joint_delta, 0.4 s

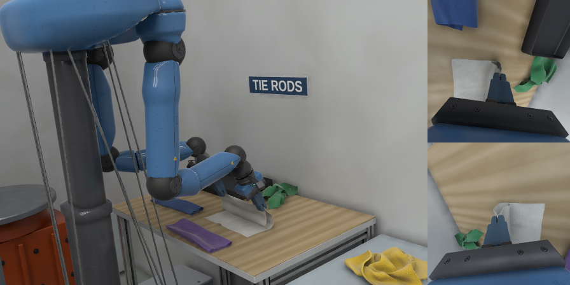R joints -12 -15 111 -6 -70 -77, 435 -162 945, 44 0 -90, -90 0 -44, 2. L joints -28 -8 105 -12 -74 -61, 448 72 945, 44 0 -90, 90 0 44, 2. Torso joints 845. Base. Camera -647 -1380 1544, 58 78 -22, 79 -61 -9

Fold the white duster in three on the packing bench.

R488463480482592525498 L473466483462575548498
